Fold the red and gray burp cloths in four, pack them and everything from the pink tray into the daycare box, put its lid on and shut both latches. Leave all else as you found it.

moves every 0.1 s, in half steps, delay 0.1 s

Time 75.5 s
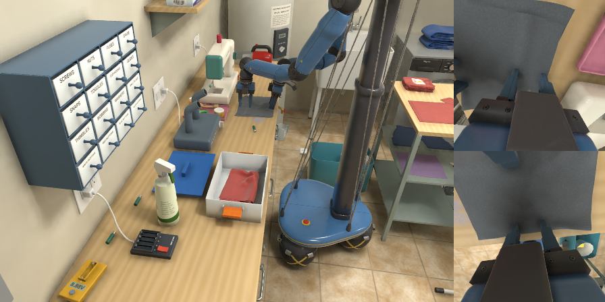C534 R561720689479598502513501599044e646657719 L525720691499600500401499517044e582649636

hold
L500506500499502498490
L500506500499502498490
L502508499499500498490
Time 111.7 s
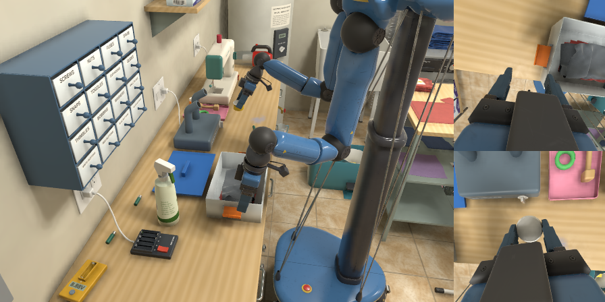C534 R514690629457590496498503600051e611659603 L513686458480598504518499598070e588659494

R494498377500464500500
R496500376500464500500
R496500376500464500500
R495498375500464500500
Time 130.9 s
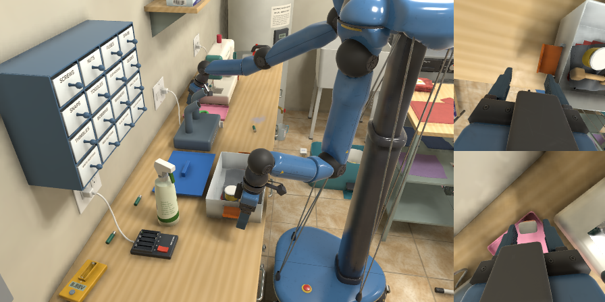C534 R455712687467591526562500578055e542635638 L513704458480598504518499598070e588676494

hold
R500500500500500500460
R500500500500500500460
R500500500500500500460
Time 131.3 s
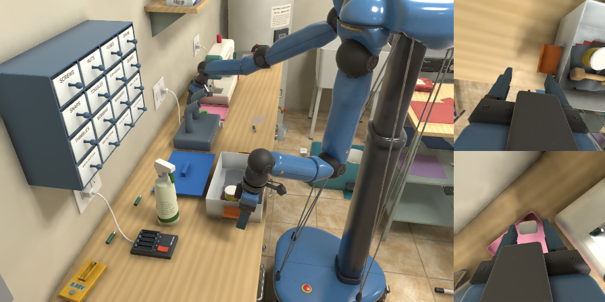C534 R455713687467591526562500578055e542634638 L513704458480598504518499598070e588676494

hold
hold
R501500502500500500460
R501500502500500500490
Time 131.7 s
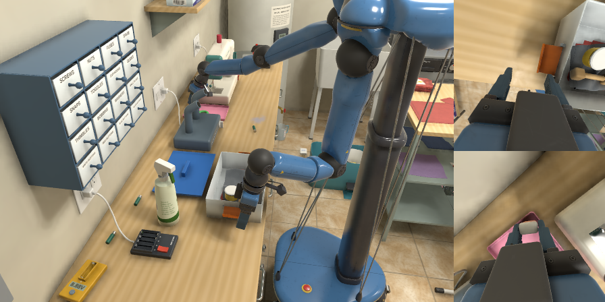C534 R455713687467591526562500578036e542634638 L513704458480598504518499598070e588676494

R500500500500500500490
R500500500500500500490
hold
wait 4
R502496499e502498499 L500496500
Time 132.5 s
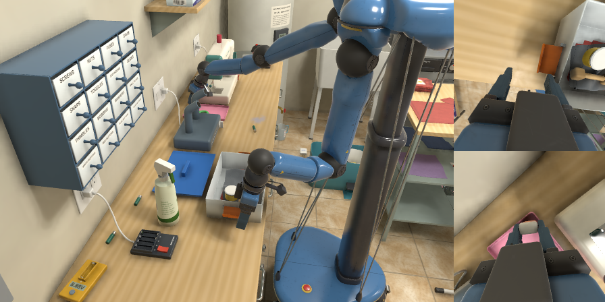C534 R455713687467591527562500578036e541633638 L513704458480598504518499598070e588676494

R502482499e502486499 L500482500e500482500
R500466500e500468500 L500466500e500468500
R500452500e504466498 L502454499e497460499
R502448499e507472497 L502450499e497460499
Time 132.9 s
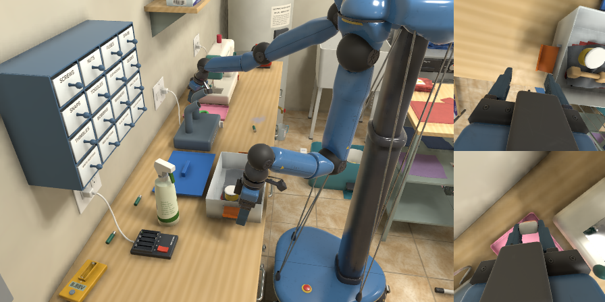C534 R455708687467591526562500578036e542630638 L513698458480598504518499598070e588672494

R502454499e505470497 L502454499e497460499
R500460500e500462500 L501460502e500460500
R500464500e498458501 L500466500e503460501
R500474500e493448503 L500476500e506462504
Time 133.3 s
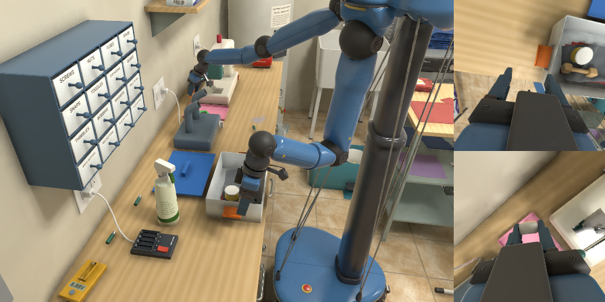C534 R455698687467591526562500578036e543623637 L513688458480598504518499598070e587664494

hold
hold
R500500500
hold
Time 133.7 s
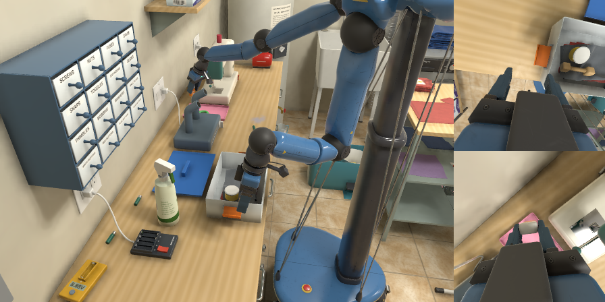C534 R455696687467591526562500578036e542616638 L513686458480598504518499598070e588659494

hold
R509498482
R516496464498498501500
R531494462
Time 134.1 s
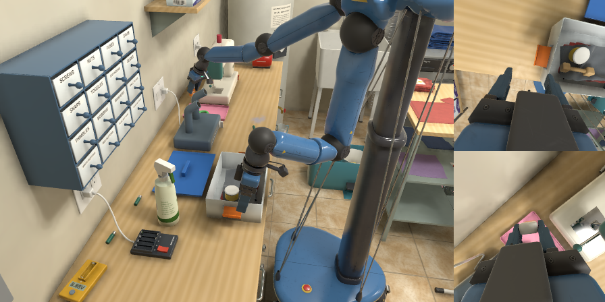C534 R456696685467591526562500578036e544620636 L513686458480598504518499598070e588659494

R552490469
R568492475
R578492479
R596492478
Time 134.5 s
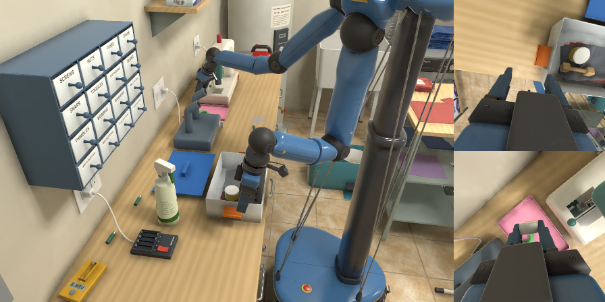C534 R468694678466591526562501579036e557637629 L513686458480598504518499598070e588659494

R609490474
R614488471
R614488471
R613488468
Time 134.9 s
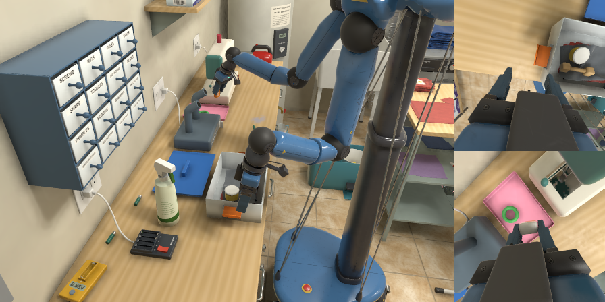C534 R492691672466591526562501579036e578651621 L513686458480598504518499598070e588659494

R605490456500496500500
R591492434500488500500
R567492412502476499500
R536494393499460498500
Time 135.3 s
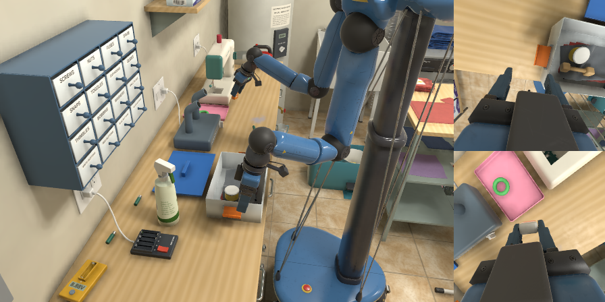C534 R513689660464590524556501583036e599658610 L513686458480598504518499598070e588659494

R511496380499452498500
R496500378500450500500
R491500376498450501500
R491500376497452499500
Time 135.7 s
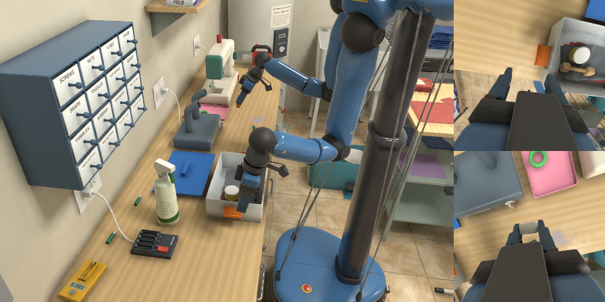C534 R515688634459590511524499597036e611659603 L513686458480598504518499598070e588659494

R491498376498452501500
R491500376498452501500
R490498374498452501500
R490498374500452500500
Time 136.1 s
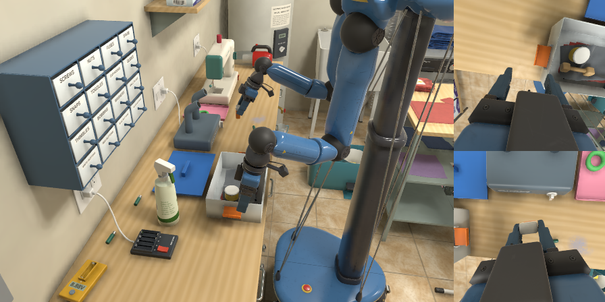C534 R514687610458590497493500600036e614659603 L513686458480598504518499598070e588659494

R491498376499452498500
R491500376497452499500
R493500375498452501500
R495500375498456501500
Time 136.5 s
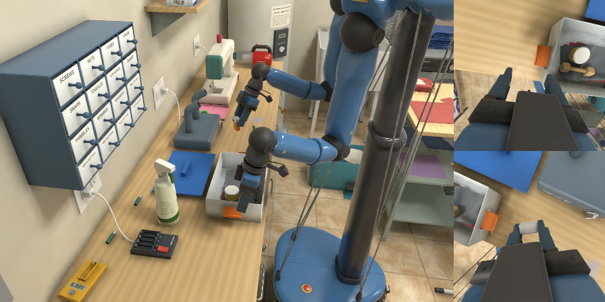C534 R512687583462591483458500591035e610659603 L513686458480598504518499598070e588659494

R496498376497460499500
R494498377499464498500
R494500377500466500500
R496500376498466501500
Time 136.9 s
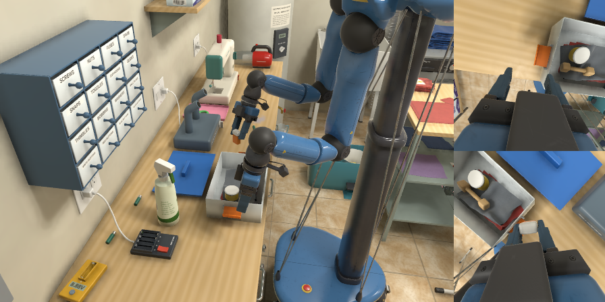C534 R511687556469591472433500574035e600658599 L513686458480598504518499598070e588659494

R496500378498466501500
R496500378498466501500
R498500377497466499500
R498500377499468498500
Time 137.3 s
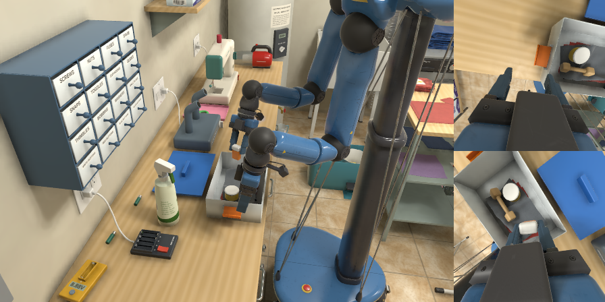C534 R510688526478591464414500552035e589655590 L513686458480598504518499598070e588659494

R496500378500468500500
R496498378498466501500
R498506382498468501500
R499524388498470501500
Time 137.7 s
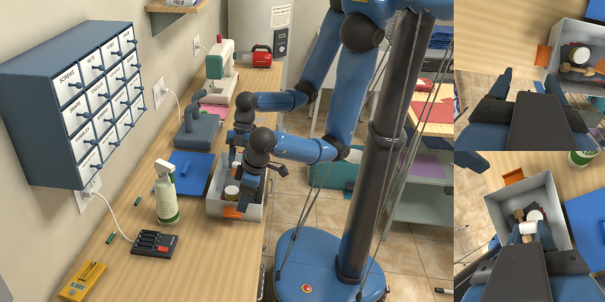C534 R509688503487591460405500532035e578648576 L513686458480598504518499598070e588659494

R497548404498476501500
R495578432500488500500
R495590460
R496572482
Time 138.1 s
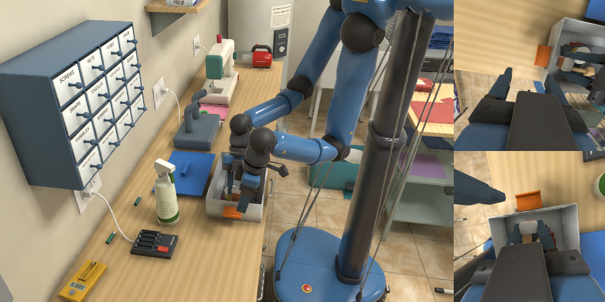C534 R509699482494591459401500515035e569638562 L513686458480598504518499598070e588659494

R497546495
R500524500498500501500
R501514502498500501516
hold
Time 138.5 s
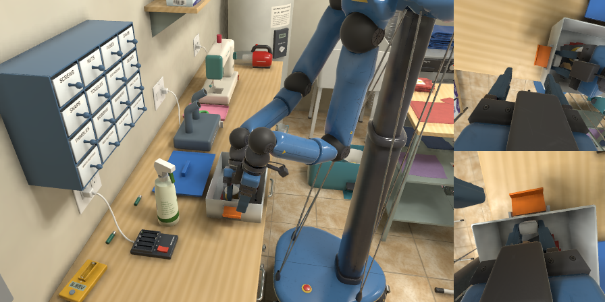C534 R508711480494590458401500515035e566633558 L513686458480598504518499598070e588659494

R500502500
hold
hold
hold
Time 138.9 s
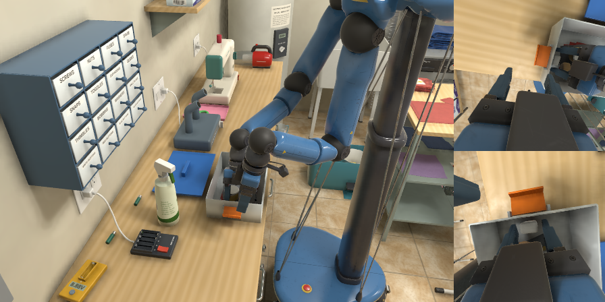C534 R508712480493590458401500515051e566633558 L513686458480598504518499598070e588659494

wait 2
R501466502
R502432508
R503414525502504499500
R503408545502510499485
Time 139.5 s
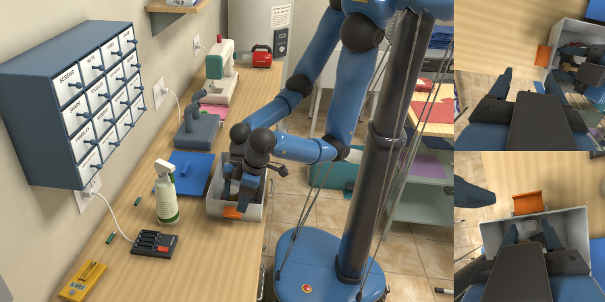C534 R508704480493590458401500515051e568636561 L513686458480598504518499598070e588659494

R503432578502522499500
R505468610501536497500
R503490626501542497500
R502496629504542498500
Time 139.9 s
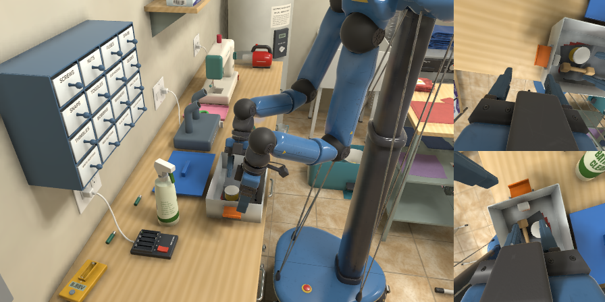C534 R509690497487591460405500532036e576646573 L513686458480598505518499598070e588659494

R502498629504542498500
R504498628503542497500
R504498628503542497500
R502498629504542498500
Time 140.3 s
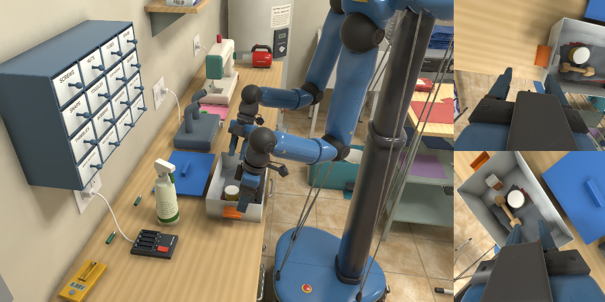C534 R510689525476592467420501560036e588655588 L513686458480598504518499598070e588659494

R503498631504542498500
R505498630504542498500
R505500630504540498500
R505500630502540499500
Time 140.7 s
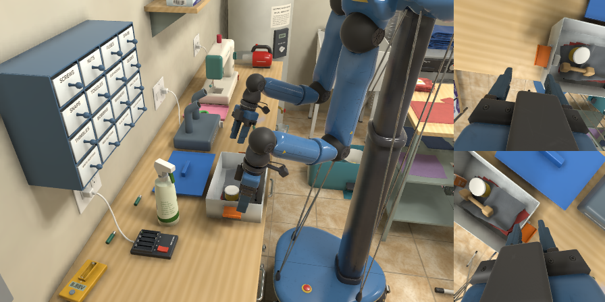C534 R510688550470592476439500580036e598658598 L513686458480598505518499598070e588659494

R508502631502536499500
R508502631503530501500
R507504629501528502500
R507504629501528502500
